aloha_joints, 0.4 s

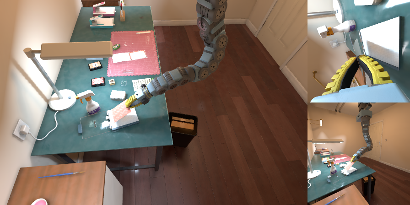R joints 45 -7 -12 30 -30 -12 99, 411 -350 113, 41 -77 -50, -24 44 -87, 0. Torso joints 454. Base. Camera 933 -135 920, -58 -7 -81, -15 99 2
[0.782, -0.125, -0.211, 0.524, -0.530, -0.212, 1.720, 0.00, 0.454, 0.000, 0.000, 0.000]

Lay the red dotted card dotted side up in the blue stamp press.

[0.820, -0.118, -0.188, 0.506, -0.491, -0.201, 1.728, 0.01, 0.454, 0.000, 0.000, 0.000]
